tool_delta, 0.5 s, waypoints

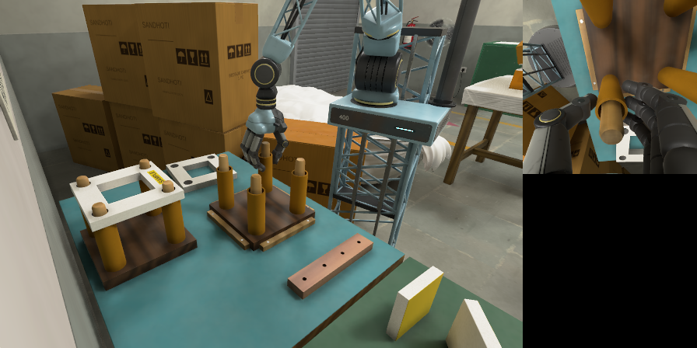R 15 428 903, 0 100 0, -88 0 -47, 45, tips 0 -33 176, 30 29 177, 0 35 178, -30 28 178. Base. Camera 1453, 0 47 88, 100 0 0

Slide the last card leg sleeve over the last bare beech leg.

R492506428500500499515t500491500i500510501m500508500r500511500 B500500500
